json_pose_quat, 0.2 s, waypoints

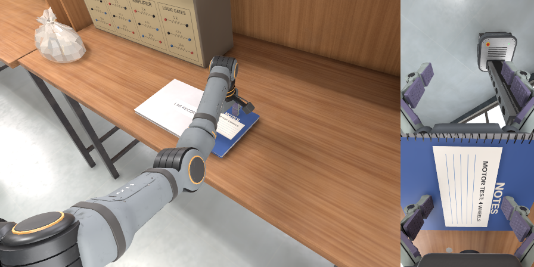R 599 -493 26, 7 7 -100, 70 -71 0, 106. L 401 338 228, 0 0 -100, 0 -100 0, 106. Camera -107 -461 722, 70 5 -71, -7 -99 -14
{"right": {"position": [0.599, -0.493, 0.026], "rotation": [0.017, -0.924, -0.380, -0.045], "gripper": 0.106}, "left": {"position": [0.401, 0.338, 0.228], "rotation": [0.000, 1.000, 0.000, 0.000], "gripper": 0.106}}

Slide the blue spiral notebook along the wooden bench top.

{"right": {"position": [0.581, -0.511, 0.016], "rotation": [0.010, -0.925, -0.380, -0.020]}, "left": {"position": [0.402, 0.338, 0.228], "rotation": [0.000, 1.000, 0.000, -0.001]}}
